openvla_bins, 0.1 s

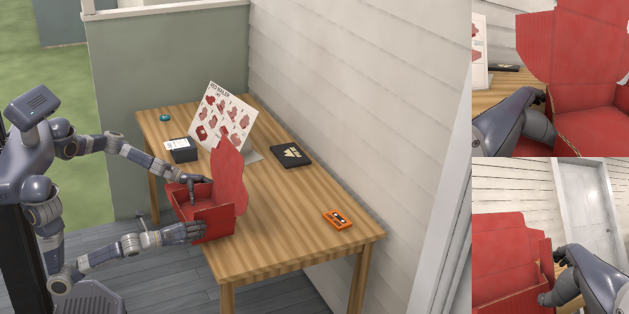R -155 256 1891, 62 -2 79, 75 -29 -59, 73, tips 12 5 125, 21 92 126, 4 95 125, -12 91 121, -28 93 108. L -129 169 2169, 48 86 -18, -87 44 -20, 96, tips 25 13 122, 20 -97 126, 4 -106 125, -13 -107 122, -28 -104 103. Base. Camera 2085, 0 -85 -52

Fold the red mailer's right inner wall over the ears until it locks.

126 123 133 121 129 125 185 128 128 128 128 128 128 128 128 128 128 128 128 128 128 128 128 128 128 128 128 128 255 128 128 128 128 128 128 128 128 128 128 128 128 128 128 128 128 128 128
